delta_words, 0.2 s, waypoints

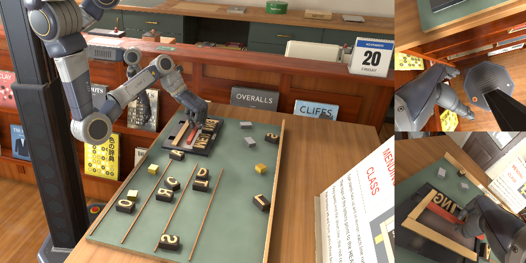R 15 588 1035, 3 100 -3, 96 -4 -27, 1, tips 16 35 124, 16 58 125, 7 45 63, -10 43 56, -22 42 51. L -249 655 1225, -53 82 -19, -84 -54 2, 96, tips 15 12 123, 21 -106 124, 4 -106 125, -13 -107 122, -28 -104 102. Base. Camera 645, 1 51 86, 100 -3 0

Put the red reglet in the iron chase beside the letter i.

R down 17 tipaway 1 tipleft 1 close 1t501511496i502490497m500500500r500500500l500500500 L right 0 B501500500
